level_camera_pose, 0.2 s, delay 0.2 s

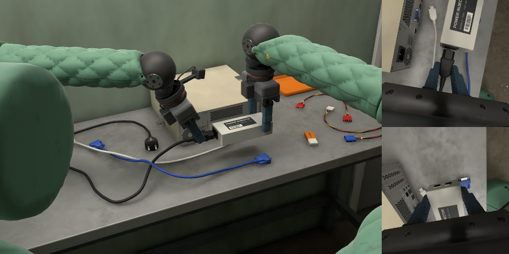R 146 546 966, 1 100 0, 36 0 -93, 61. L -12 551 917, 40 90 15, 35 0 -94, 23. Camera 1436, -3 50 87, 100 5 0
R537637491501600500536500407061 L497638479540590515535500406023

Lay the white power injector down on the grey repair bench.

R537636491500600500536500407051 L500638480540590515535500406000
